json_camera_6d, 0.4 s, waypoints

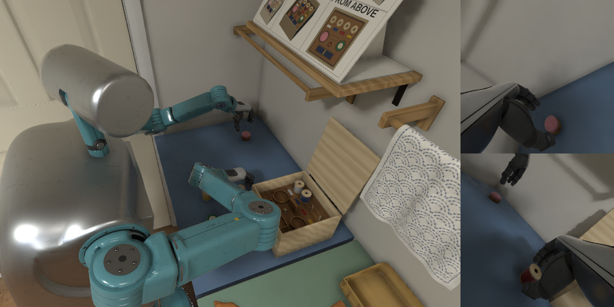R 36 128 1020, 23 63 74, 83 -52 19, 46, tips 15 17 124, 21 78 125, 4 78 126. L 61 -126 1194, 8 67 73, -71 56 -43, 61, tips 15 -9 124, 21 -85 125, 4 -85 125. Base. Camera 807, 2 -75 -67
{"right": {"position": [0.036, 0.128, 1.020], "rotation": [-0.507, -0.576, 0.641, 0.831, -0.524, 0.187], "gripper": 0.046, "thumb": [0.015, 0.017, 0.124], "index": [0.021, 0.078, 0.125], "middle": [0.004, 0.078, 0.126]}, "left": {"position": [0.061, -0.126, 1.194], "rotation": [0.700, 0.485, -0.524, -0.709, 0.558, -0.431], "gripper": 0.061, "thumb": [0.015, -0.009, 0.124], "index": [0.021, -0.085, 0.125], "middle": [0.004, -0.085, 0.125]}, "base": [0.000, 0.000, 0.000]}

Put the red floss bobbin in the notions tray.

{"right": {"position": [0.036, 0.133, 1.025], "rotation": [-0.507, -0.577, 0.641, 0.831, -0.524, 0.186], "gripper": 0.046, "thumb": [0.015, 0.016, 0.124], "index": [0.021, 0.077, 0.125], "middle": [0.004, 0.077, 0.126]}, "left": {"position": [0.061, -0.127, 1.193], "rotation": [0.700, 0.485, -0.524, -0.709, 0.558, -0.431], "gripper": 0.062, "thumb": [0.015, -0.008, 0.124], "index": [0.021, -0.085, 0.125], "middle": [0.004, -0.085, 0.125]}, "base": [0.000, 0.000, 0.000]}
